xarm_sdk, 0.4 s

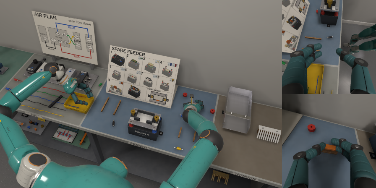R 743 -247 899, 82 -1 -57, 16 -96 25, 17, tips 0 -17 143, 12 13 144, -12 22 146. L 482 286 1044, 5 -62 -78, -100 -9 1, 37, tips 0 27 145, 12 -27 147, -12 -26 147. Base. Camera -178 -278 2054, 59 23 -77, 33 -94 -3
right.set_servo_cartesian([742.8, -247.4, 898.9, 156.8, -51.4, 27.9])
right.set_gripper_position(116)
right.move_thumb(0.0, -16.6, 143.0)
right.move_index(11.5, 13.0, 143.6)
right.move_middle(-11.5, 22.4, 145.8)
left.set_servo_cartesian([481.8, 286.4, 1044.0, 179.5, -38.7, -84.7])
left.set_gripper_position(246)
left.move_thumb(0.0, 27.1, 145.3)
left.move_index(11.5, -26.7, 146.9)
left.move_middle(-11.5, -26.3, 146.9)
base.move(0.0, 0.0, 0.0)

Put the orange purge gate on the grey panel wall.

right.set_servo_cartesian([743.1, -247.3, 920.0, 156.7, -51.4, 27.9])
right.set_gripper_position(21)
right.move_thumb(0.0, -12.5, 142.2)
right.move_index(11.5, 12.9, 144.1)
right.move_middle(-11.5, 13.9, 143.6)
left.set_servo_cartesian([481.6, 286.5, 1044.5, 179.6, -38.7, -84.8])
left.set_gripper_position(248)
left.move_thumb(0.0, 28.0, 145.1)
left.move_index(11.5, -26.8, 146.9)
left.move_middle(-11.5, -26.1, 146.9)
